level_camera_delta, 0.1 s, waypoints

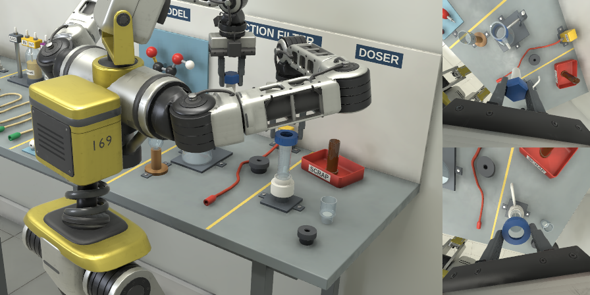R 175 691 1530, 0 100 0, 100 0 -7, 55. L 40 611 1664, 1 100 0, 99 -1 15, 36. Base. Camera 884, 1 43 90, 100 -3 0

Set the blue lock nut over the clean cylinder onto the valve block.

R499515501500500500488 L500500500500500500464 B499500500
